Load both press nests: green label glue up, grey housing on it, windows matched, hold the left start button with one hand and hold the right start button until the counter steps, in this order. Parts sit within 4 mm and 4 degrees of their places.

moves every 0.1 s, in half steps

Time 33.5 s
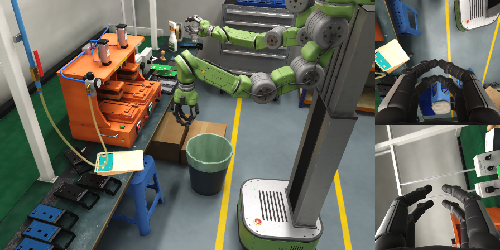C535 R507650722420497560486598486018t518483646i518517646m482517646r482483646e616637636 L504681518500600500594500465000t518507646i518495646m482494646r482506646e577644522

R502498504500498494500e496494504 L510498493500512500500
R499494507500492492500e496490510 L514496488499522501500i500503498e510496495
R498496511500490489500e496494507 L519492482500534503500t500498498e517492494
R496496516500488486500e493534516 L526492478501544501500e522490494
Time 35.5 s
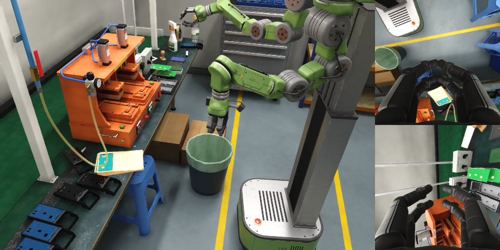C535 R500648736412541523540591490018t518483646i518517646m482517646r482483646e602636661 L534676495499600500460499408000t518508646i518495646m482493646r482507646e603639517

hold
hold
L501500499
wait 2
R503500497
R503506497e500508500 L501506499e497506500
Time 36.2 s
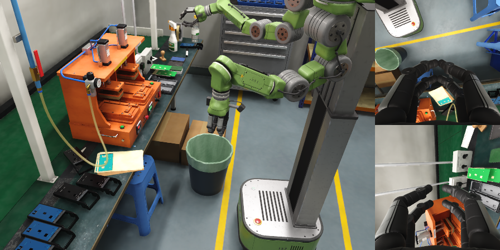C535 R500649736412541523540591489018t518483646i518517646m482517646r482483646e602636661 L534676495499600500459500409000t518508646i518495646m482493646r482507646e603639517

R501512499e499516501 L501516499e497516500
R501520499e499524501 L503524497e499524499
R501528499e500530500 L503530497e499530499
R501536499e500536500 L503536500e499536499
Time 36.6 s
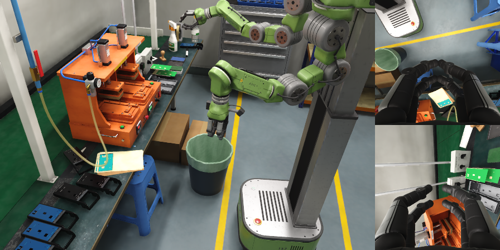C535 R500654736412541523540591489018t518483646i518517646m482517646r482483646e602641661 L534681494500600500459500409000t518508646i518495646m482493646r482507646e603644517

R503542497e500540500 L503544500e499544499
R503548497e500546500 L501550499e499550499
R503548500e500548500 L501550499e499548499
R501544499e500546500 L503548497e499546499
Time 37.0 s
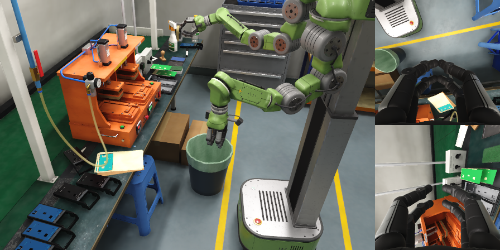C535 R500665736412541523540591489018t518483646i518517646m482517646r482483646e602651661 L534691495500600500459500409000t518508646i518495646m482493646r482507646e603654517

R501542499e500544500 L503546497e499546499
R503542497e500544500 L501542499e497544500
R503540497e500542500 L501540499e497542500
R501540499e500542500 L501542499e499542499
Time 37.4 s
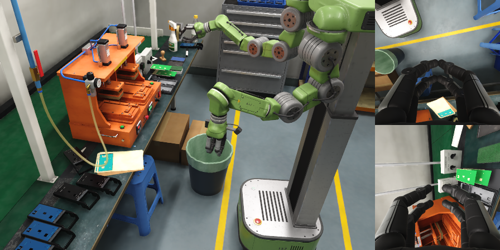C535 R500673736412541523540591489018t518483646i518517646m482517646r482483646e602660661 L534700494500600500459500409000t518508646i518495646m482493646r482507646e603664517

R501538499e499542501 L501540499e499542499
R503540500e500542500 L503540500e499542499
R503542500e500542500 L501542499e499542499
R503540497e500542500 L501542499e499542499
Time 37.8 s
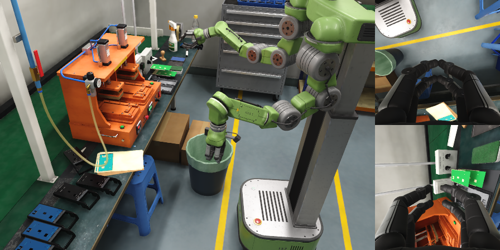C535 R500684736412541523540591490018t518483646i518517646m482517646r482483646e602670661 L534711495500600500459500409000t518508646i518495646m482493646r482507646e603674517

R503538497e499542499 L503542497e499542499
R501538499e500542500 L503540497e499540499
R501540499e499542501 L503540500e499542499
R501540499e500542500 L503542500e497544500
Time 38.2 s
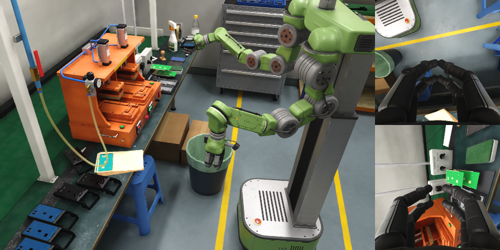C535 R500692736412541523540591489018t518483646i518517646m482517646r482483646e602679661 L534719494499600500459500409000t518508646i518495646m482493646r482507646e603683517

R501542499e500542500 L501544499e497544500
R501538499e500542500 L501540499e497540500
R503536497e500540500 L501538499e497538500
R503536497e500538500 L501538499e499538499
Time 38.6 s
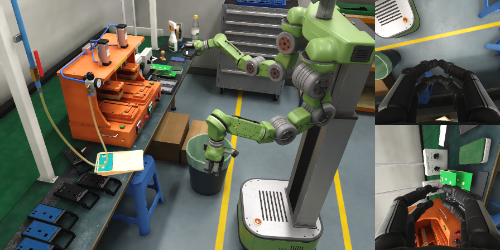C535 R500701736412541523540591489018t518483646i518517646m482517646r482483646e602688661 L534728495500600500459500409000t518508646i518495646m482493646r482507646e603692517

R501536499e500538500 L501538499e499538499
R501536499e499538501 L501538499e499538499
R501534499e500538500 L501536499e499538499
R503536500e500538500 L501538499e499538499
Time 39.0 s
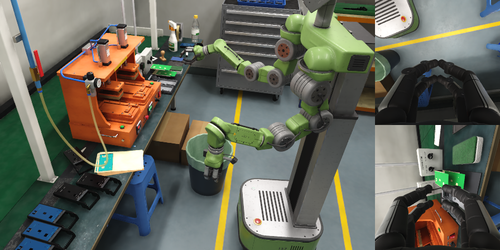C535 R500710736412541523540591489018t518483646i518517646m482517646r482483646e602697661 L534737494500600500459500409000t518508646i518495646m482493646r482507646e603700517

R503536500e500538500 L501536499e499538499
R501536499e500538500 L503536500e499538499
R501534499e500538500 L501536499e499538499
R501530499e500536500 L501534499e499536499
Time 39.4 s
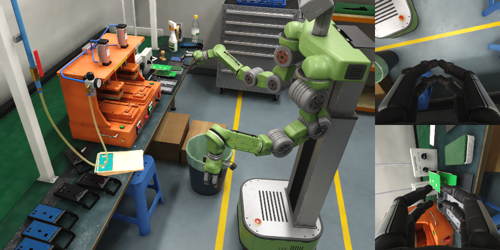C535 R500719736412541523540591489018t518483646i518517646m482517646r482483646e602705661 L534746494499600500459500409000t518508646i518495646m482493646r482507646e603709517

R501524499e499532501 L501526499e497530500
R501516499e499524501 L501518499e497522500
R503508497e500514500 L503510500e497512500
Le499504499
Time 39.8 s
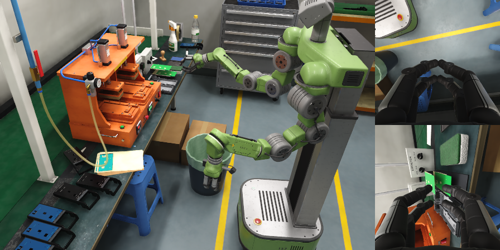C535 R500723736412541523540591490018t518483646i518517646m482517646r482483646e602711661 L534750495500600500459500409000t518508646i518495646m482493646r482507646e603714517

hold
hold
L501500499
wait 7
R500498500 Li500503499
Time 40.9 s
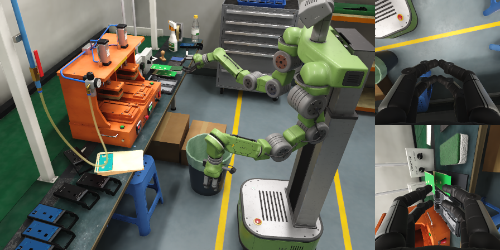C535 R500723736412541523540591489018t518483646i518517646m482517646r482483646e602711661 L534750495499600500459500409000t518508646i518495646m482493646r482507646e603714517

hold
hold
hold
R496500499
R486502500
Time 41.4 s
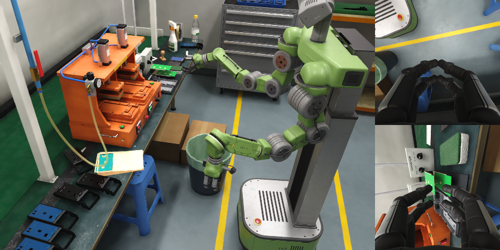C535 R499724736412541523540591489018t518483646i518517646m482517646r482483646e601710661 L534750495499600500459500409000t518508646i518494646m482493646r482507646e603714517

R473504502
R461508504501498501500
R451512506
R446512507500498500500
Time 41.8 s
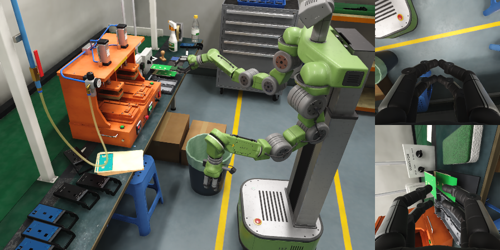C535 R489726737411541522540591490018t518483646i518517646m482517646r482483646e596708664 L534750495499600500459500409000t518508646i518494646m482493646r482507646e603714517

R448510506500498500500 Lm500504499
R455508504
R468506505 Lr500496499
R477502504
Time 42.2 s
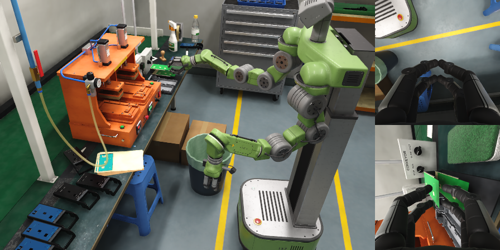C535 R480729739411541521540591491018t518483646i518517646m482517646r482483646e589703669 L534750495499600500459500409000t518508646i518494646m482494646r482507646e603714517

R486500500
R492500500 Li500503498
hold
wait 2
Rt500505500i500496500m500496500r500504500
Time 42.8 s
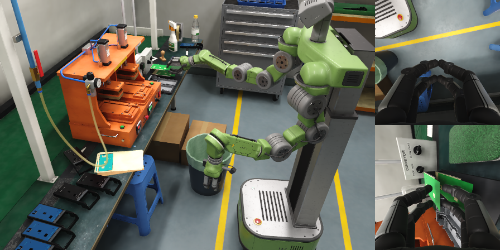C535 R478729739411541522540591491018t518483646i518517646m482517646r482483646e587702670 L534750495499600500459500409000t518507646i518494646m482494646r482507646e603714517

hold
Rt500505500i500496500m500496500r500504500
Rt500505500i500496500m500496500r500504500
Rt500504500i500496500m500496500r500504500
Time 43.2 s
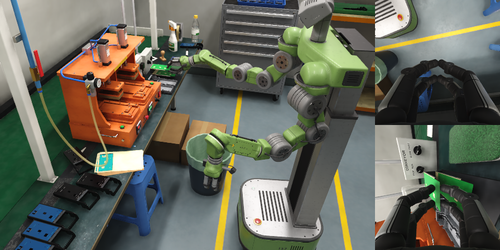C535 R478729739411541522540591491007t518489646i518512646m482513646r482487646e587702670 L534750495499600500459500409000t518507646i518494646m482494646r482507646e603714517

Rt500505500i500496500m500496500r500504500
Rt500505500i500496500m500496500r500504500
Ri500496500m500496500r500504500 Li500504499m500503498
R501494499t500499500i500500501m500495500r500505500 Lt500497499
